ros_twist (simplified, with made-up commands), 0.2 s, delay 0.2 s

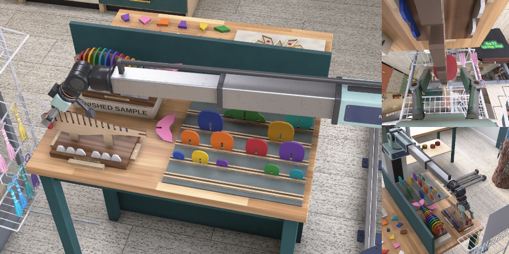R 1230 45 114, 60 0 -80, 1 100 1, 66. Base. Camera 412 1236 1384, 20 -68 -70, -97 -25 -4

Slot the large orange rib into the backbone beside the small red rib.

twist: {linear: {x: -0.203, y: -0.027, z: 0.069}, angular: {x: 0.04, y: 0.03, z: -0.65}}
gripper: {position: 0.086}
cmd_vel: {linear: {x: 0.000, y: 0.000}, angular: {z: 0.00}}
